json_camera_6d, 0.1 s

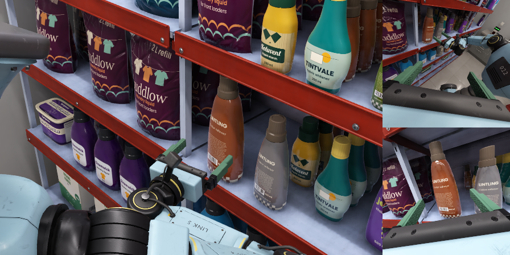R 28 56 1089, 56 -50 66, 83 28 -48, 110. L -411 -99 1024, 86 51 6, -19 42 -89, 110. Camera 751, 0 -85 -53
{"right": {"position": [0.028, 0.056, 1.089], "rotation": [-0.058, -0.818, -0.573, 0.829, 0.280, -0.484], "gripper": 0.110}, "left": {"position": [-0.411, -0.099, 1.024], "rotation": [0.475, -0.750, -0.460, -0.191, 0.422, -0.886], "gripper": 0.110}}

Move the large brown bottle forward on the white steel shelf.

{"done": true}
